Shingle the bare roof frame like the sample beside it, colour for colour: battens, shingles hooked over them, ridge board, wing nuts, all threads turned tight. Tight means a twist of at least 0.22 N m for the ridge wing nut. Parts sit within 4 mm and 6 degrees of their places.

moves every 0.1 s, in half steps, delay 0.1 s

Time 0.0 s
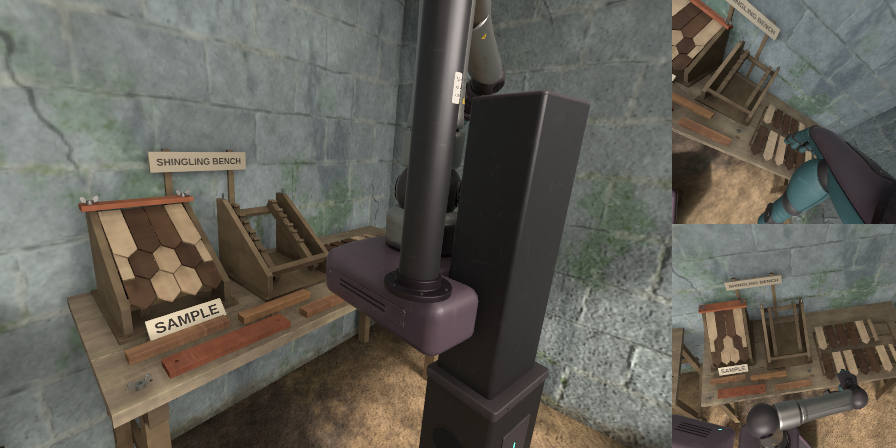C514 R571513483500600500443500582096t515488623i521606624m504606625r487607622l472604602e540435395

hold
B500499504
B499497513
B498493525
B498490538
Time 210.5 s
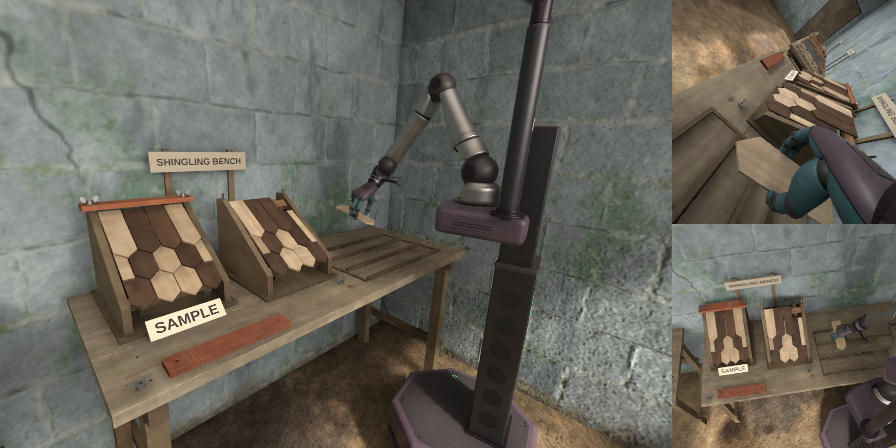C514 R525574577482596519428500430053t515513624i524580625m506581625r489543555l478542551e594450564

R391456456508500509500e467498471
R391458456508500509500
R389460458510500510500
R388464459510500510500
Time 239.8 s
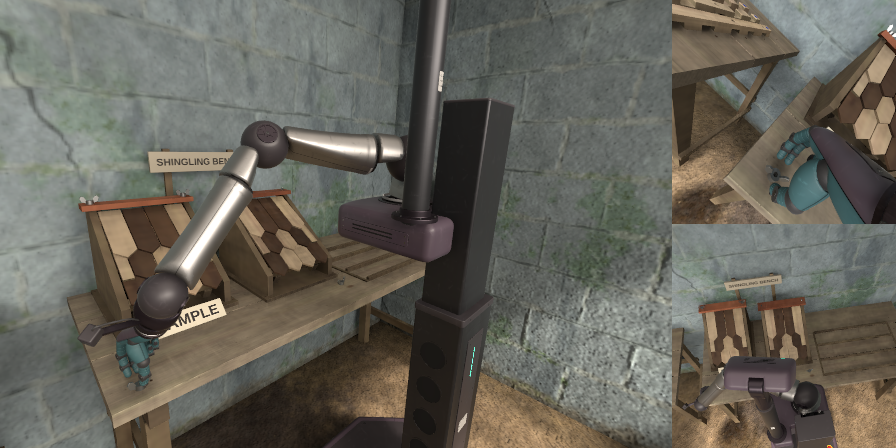C514 R402620390500600500420500560034t515522624i524571625m506572625r490540566l478539559e461505427

R503522502
R504514501
R503506500
hold
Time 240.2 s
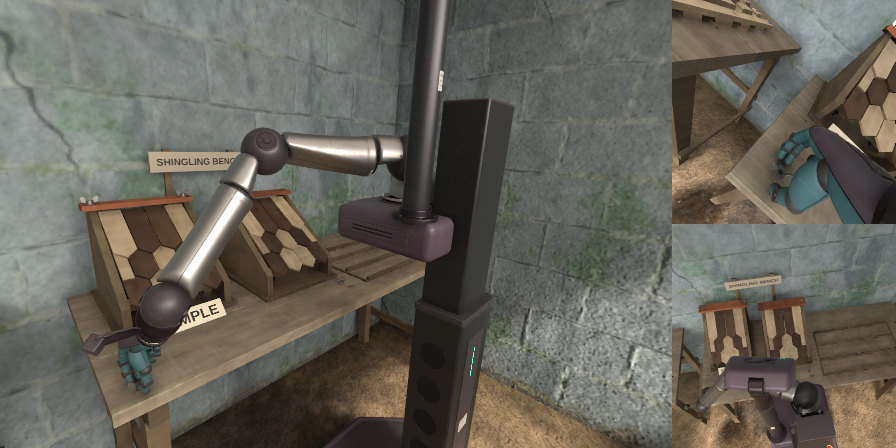C514 R402624390500600500420500560034t515522624i524571625m506572625r490540566l478539559e461508426

hold
Rt500505501i500496501m500495500
R502500501
Rt500505500i500496500m500495500
Rt501507500i500493500m500495500
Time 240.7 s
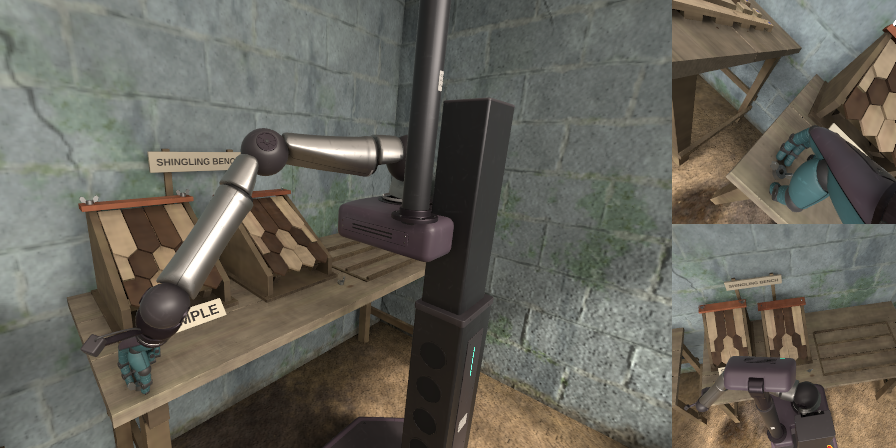C514 R402624390500600500420500560029t514524625i524569626m506568626r490540566l478539559e461509426

Rt501507500m500495500
Rt501506500i500494500m500495500
R503502502t500508499i500493499m500494499
Rt500508499i500494500m500495500
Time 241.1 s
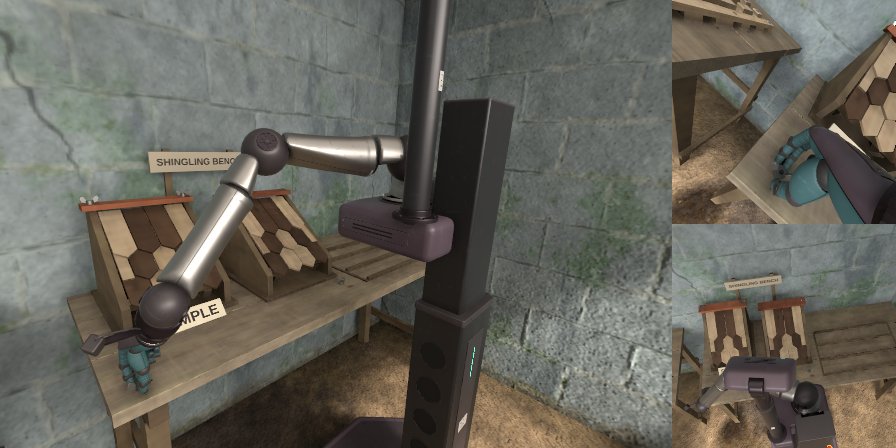C514 R402624390500600500420500560018t515529625i524562626m506562626r490540566l478539559e461509426

Rt500508499i500494500m500495500
Rt500506498i499499499m500499499
Rt501513496i499497498m500496497r500500498l501500498
Rt502519493i498494497m500493496r500500497
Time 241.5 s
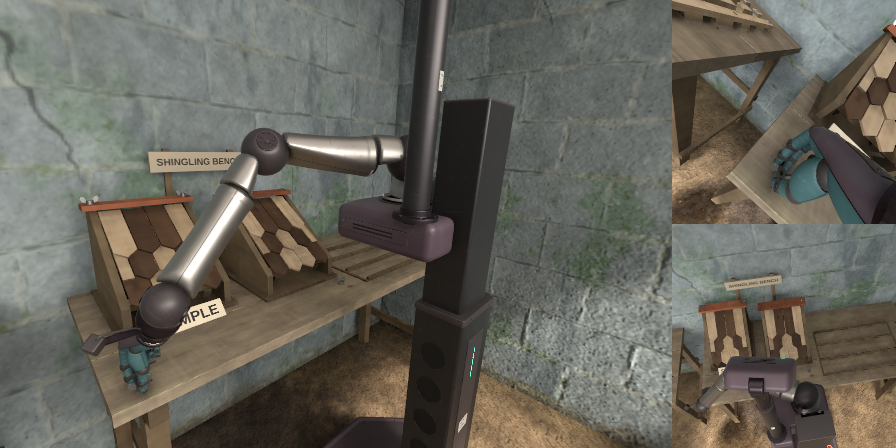C514 R402624390500600500420500560013t515531626i524558626m506559626r490540566l478539559e461509426

Rt502520493i498492497m500492496l501500497
Rm500491496r500500497
R502502501t501517494i498492497r500500497l501500498
Rl501500498
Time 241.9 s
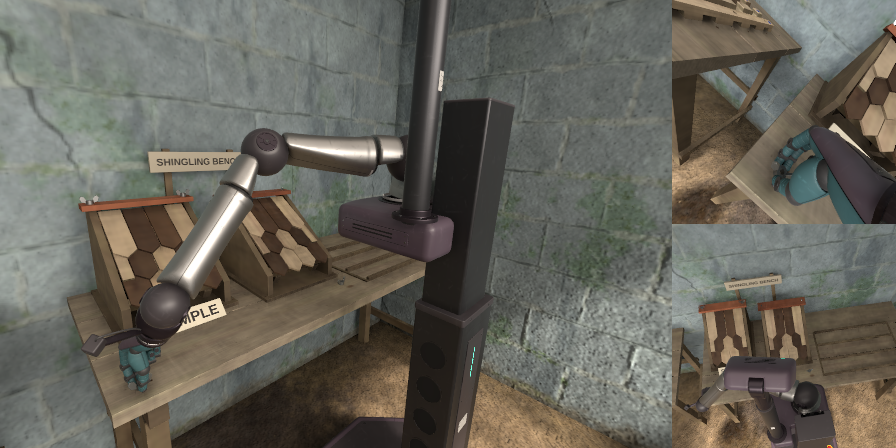C514 R402624390500600500420500560011t515533624i523558625m507560625r490540562l479539556e461509426

R502500501i499492497r500500497l500500498
hold
Rr500501497l500500498
hold
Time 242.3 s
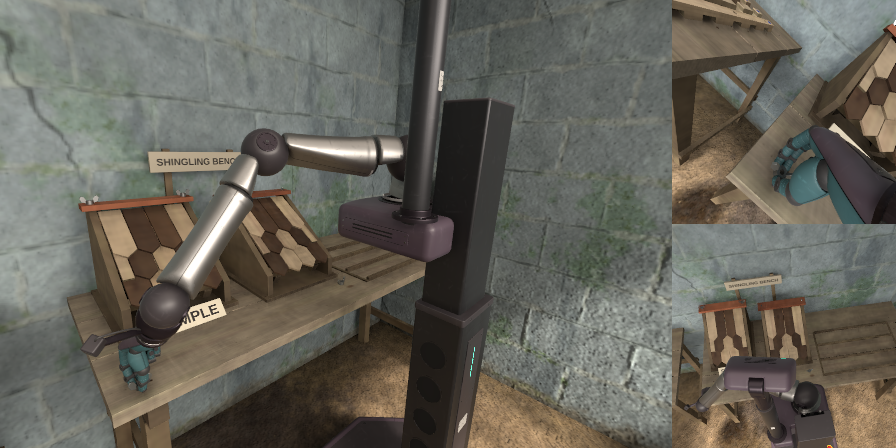C514 R402624390500600500420500560011t515533624i524558625m507560625r490540559l479539554e461509426

hold
R503488502r499501499l500501499
R502474507
R500454523t501515495i498494498r500501499l500501499
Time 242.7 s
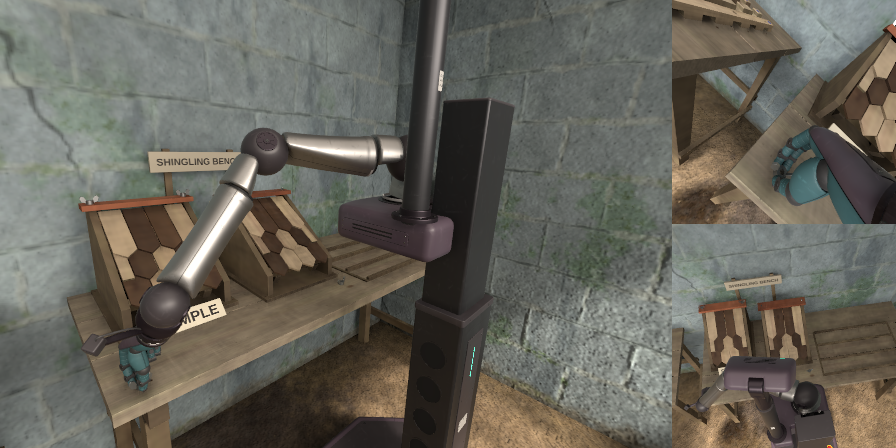C514 R402623391500600500420500560011t515533624i524557625m507560625r490541557l478540552e461507426

R501438543t501512497i499495499m499493497r500501499l500501499
R500426567
R498420586500498500500r500501499l500501499
R499418599500496500500r500501499e503414582
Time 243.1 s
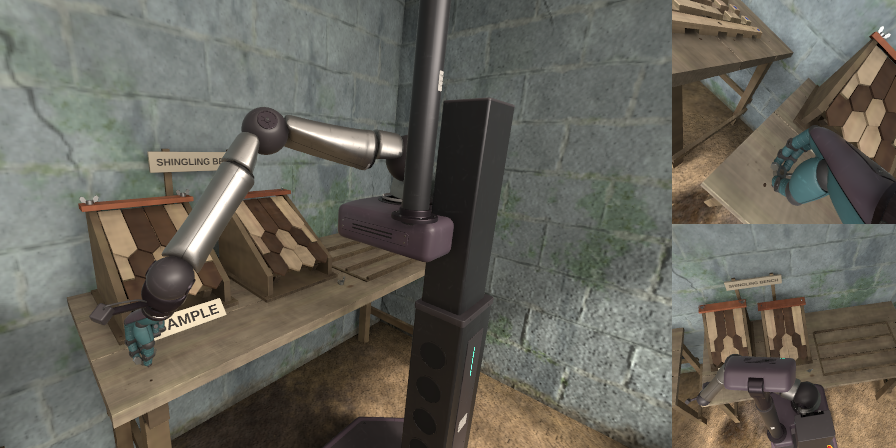C514 R402611401499600500420499560011t515533625i524558625m506560625r490542556l478541551e461493435

R500420604500494500500
R498422606500492500500
R498424606501490498500
R498424606501490498500
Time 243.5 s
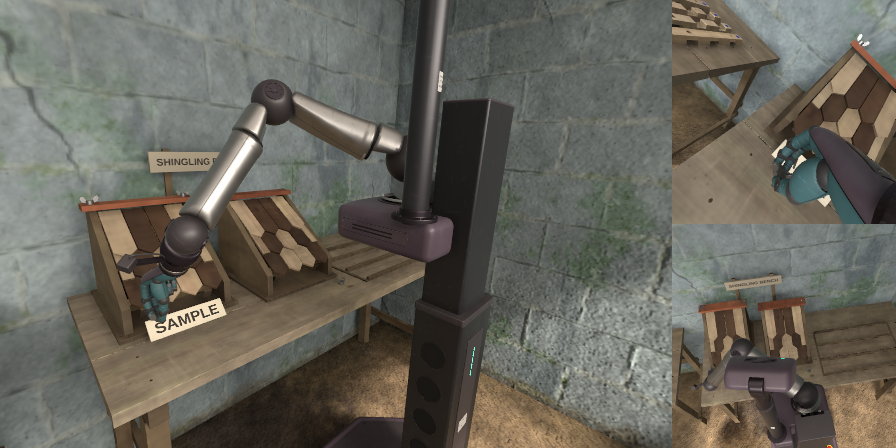C514 R401599418499600500418499557011t515533625i524558625m506560625r490543556l478542551e463482446

R498426606500490500500
R498426606500490500500
R500428607502490501500
R499428609502490501500
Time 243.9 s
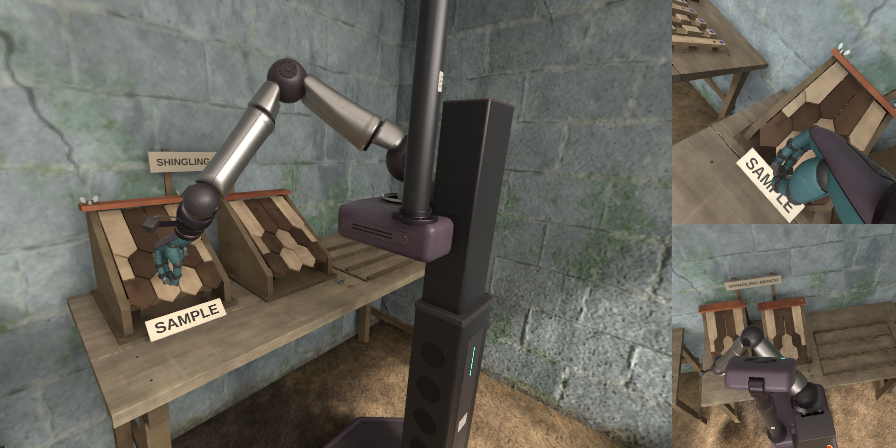C514 R400585437500600500414499551011t515533625i524558625m506560625r490543556l478542551e469468460

R499428609500490500500
R498430610500490500500e554452568
R499430612500490500500e554458565
R499432612502490501500e555462561
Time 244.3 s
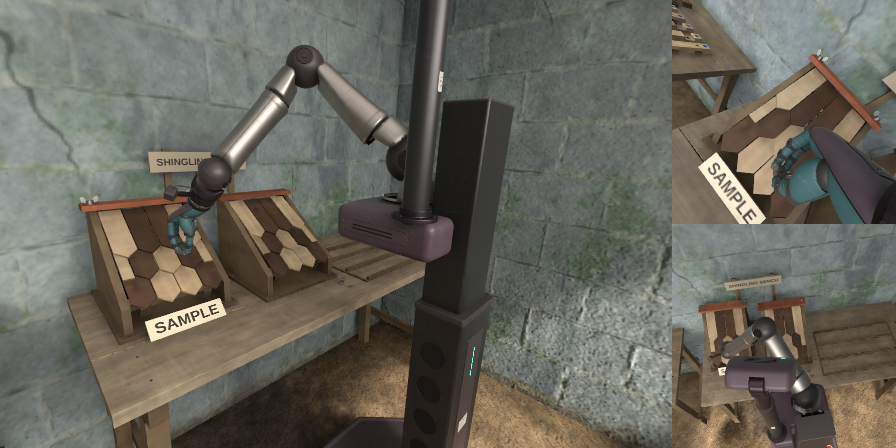C514 R400571460499600501411499545011t515533625i524558625m506560625r490543556l478542551e481455475

R499432612500490500500
R499434612500490500500
R496434612500490500500
R498436613502488501500
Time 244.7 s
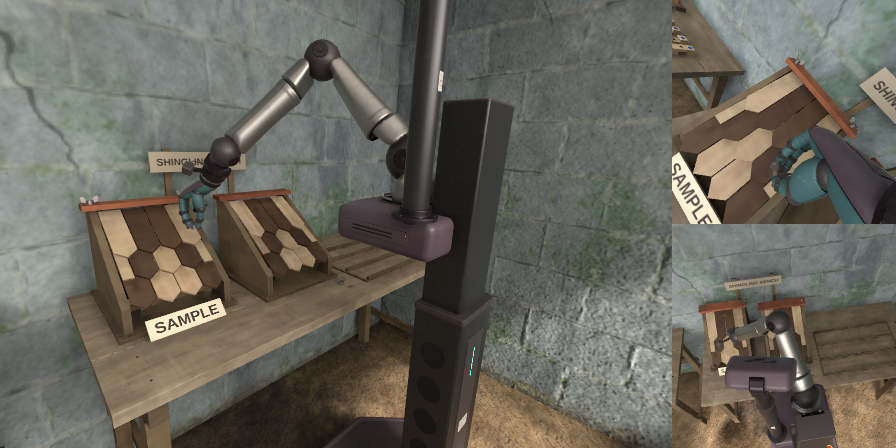C514 R399561477499600501408499540011t515533625i524558625m506560625r490543556l478542551e489450483

R498436613502488501500
R498438616502490501500e555512583
R498440616499490502500
R500444617499490502500
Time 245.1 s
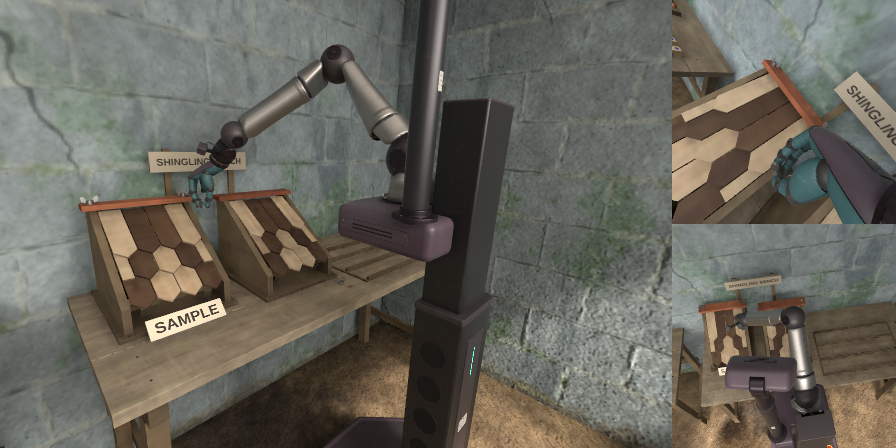C514 R398550498499600501406499534011t515533625i524558625m506560625r490543556l478542551e499450495

R499444619502490501500
R499448619502490501500
R498452620502490501500
R499460622500492500500e525560564
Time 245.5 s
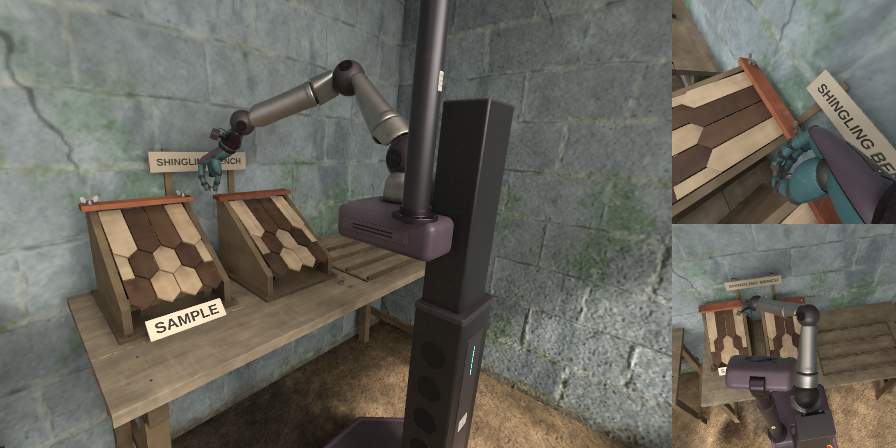C514 R397540519498600501404498528011t515533625i524558625m506560625r490543556l478542551e507456510

R499468622500494500500e515564556
R500488607
R501506586502498501500
R501522553t502514496i498494498m500492497
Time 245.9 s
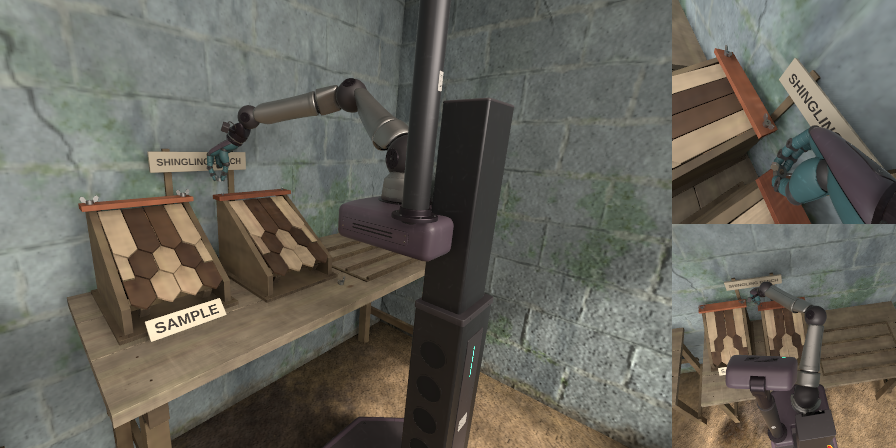C514 R397536540499600501403498525011t515533625i524558625m506560625r490543556l478542551e511466520

R501526526t501512496i498495498m500493497
R501520508
hold
hold
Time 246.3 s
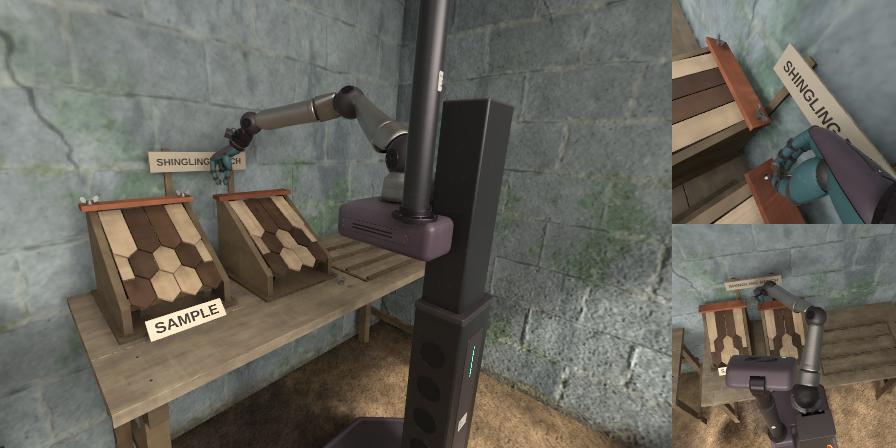C514 R396540546498600502403498525011t515533625i523558625m507560625r490543556l478542551e510471522

hold
R503504500
R503512500498500499500
R504522498497500500500
R502530497496500499500
